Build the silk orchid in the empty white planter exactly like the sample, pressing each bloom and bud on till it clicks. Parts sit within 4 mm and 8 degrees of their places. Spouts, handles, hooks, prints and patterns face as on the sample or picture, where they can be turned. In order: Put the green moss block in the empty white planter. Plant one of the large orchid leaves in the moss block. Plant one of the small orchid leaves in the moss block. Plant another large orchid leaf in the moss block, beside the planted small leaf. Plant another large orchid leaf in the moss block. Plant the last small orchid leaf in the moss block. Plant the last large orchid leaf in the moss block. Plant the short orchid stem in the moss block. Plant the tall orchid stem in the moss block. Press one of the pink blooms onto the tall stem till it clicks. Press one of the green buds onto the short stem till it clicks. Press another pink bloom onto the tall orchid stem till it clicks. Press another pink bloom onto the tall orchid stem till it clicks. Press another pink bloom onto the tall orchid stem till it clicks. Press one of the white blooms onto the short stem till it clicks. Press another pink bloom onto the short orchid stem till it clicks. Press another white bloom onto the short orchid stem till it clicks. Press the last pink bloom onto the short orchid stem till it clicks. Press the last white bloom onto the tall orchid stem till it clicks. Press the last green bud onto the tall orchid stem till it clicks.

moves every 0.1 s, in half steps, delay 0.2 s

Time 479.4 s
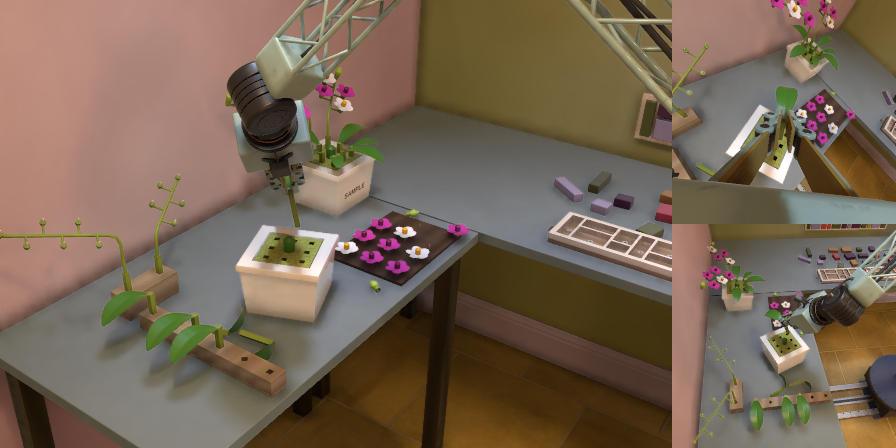C529 R476666595509572569599484504009e549525506

R502526508528528513500
R504532508528524513500
R502536506524520511500
R502532504516512508500
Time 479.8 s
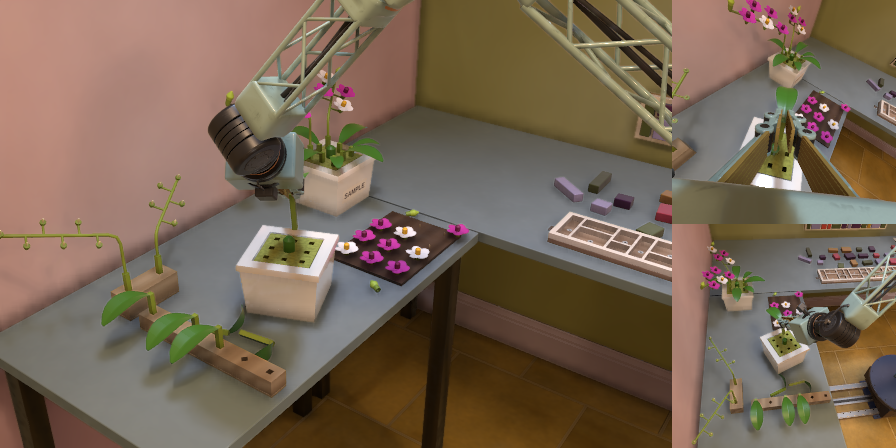C529 R477671597518560578598495482009e539535505

R502526502508506504500
R502512500
hold
hold
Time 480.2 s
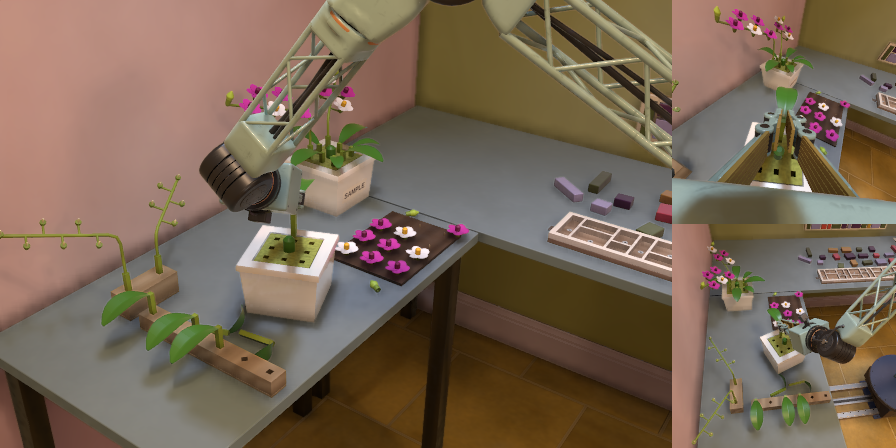C529 R477676598520554582597500476009e534542505

hold
R502508502498502500500
R502514504496504500500
R502518504496504500500
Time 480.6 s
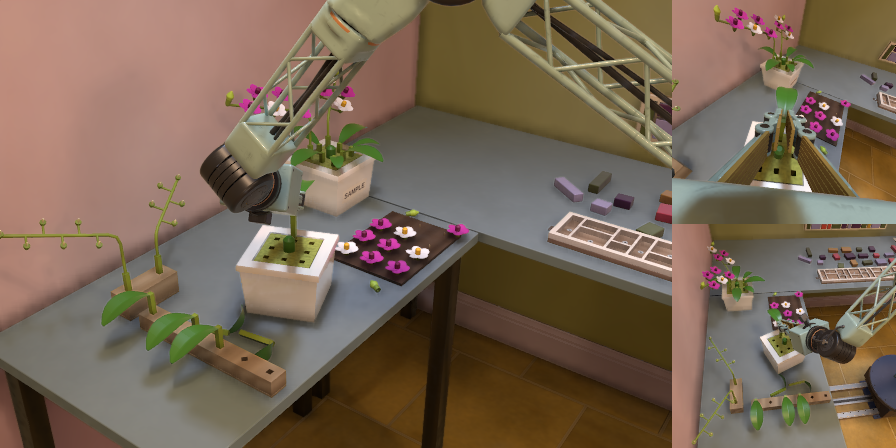C529 R477677597520555581597500476009e534542505

R500516502
R500514500498500502500
R500514500
hold
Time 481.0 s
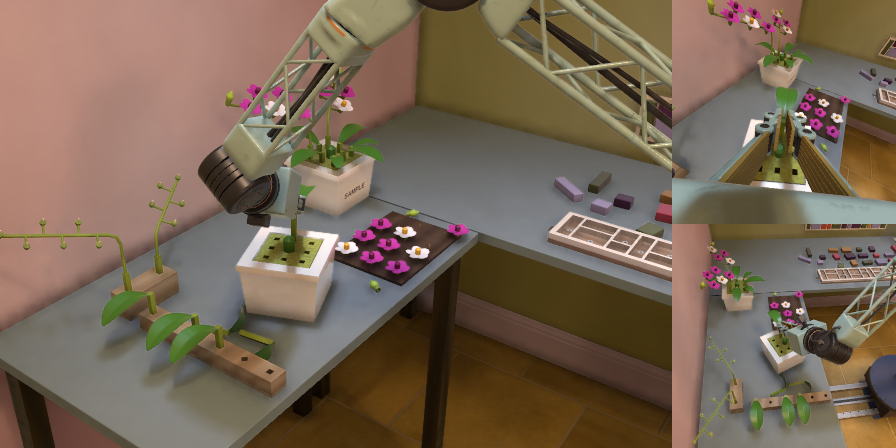C529 R477680598521556580597500474009e533544506

hold
hold
R500508500
R500518500
R500534500
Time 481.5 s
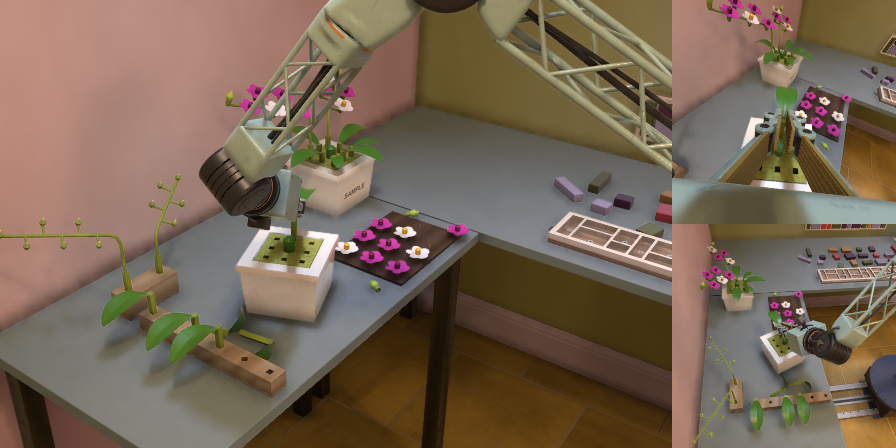C529 R477681598521556580597500474009e533545506

R500542498
R500542500
R500534500500500500500
R500524500
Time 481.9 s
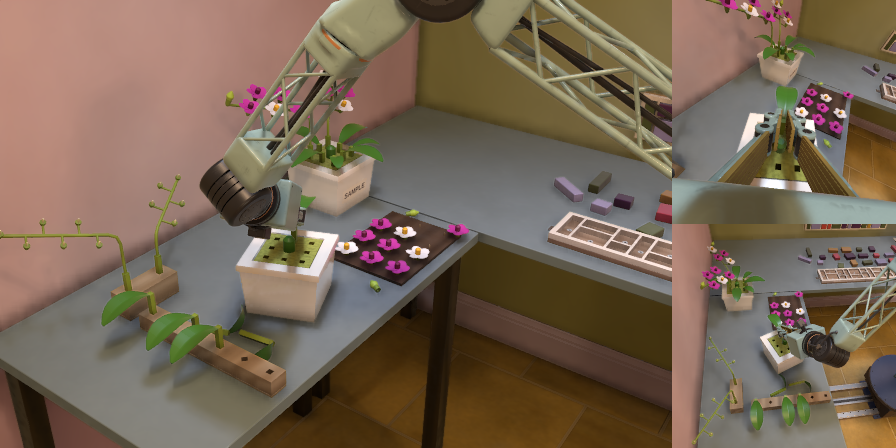C529 R477688598522556580597500474009e530550507

R500514500
R500510500
hold
hold
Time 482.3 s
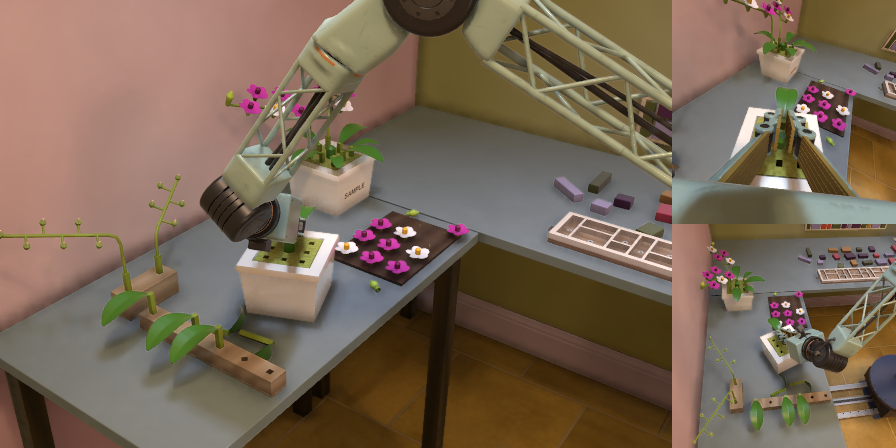C529 R477691598522555580597500474009e528552507

R502512500
R502516500
R500518500
R500520500
